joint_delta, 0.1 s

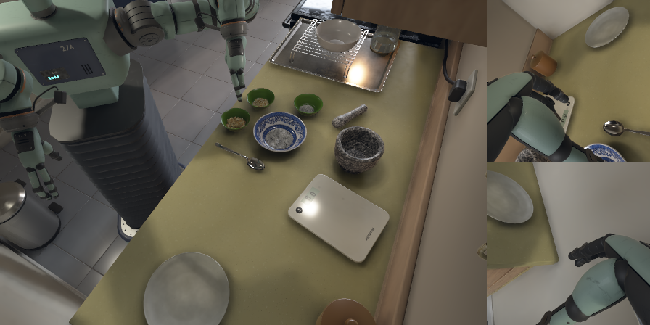R joints 123 40 -93 105 -125 87 -111, 467 19 235, 0 0 -100, 100 0 0, 81, tips 13 -10 103, 18 89 104, 3 90 105. L joints -25 80 62 125 124 -106 52, 314 453 253, -1 1 -100, -100 4 1, 52, tips 13 5 104, 13 -82 105, 5 -37 63. Torso joints 289. Camera 919 364 771, -58 9 -81, 21 98 -5

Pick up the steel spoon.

L517482460510494512422483t500487488i500513487m500500500
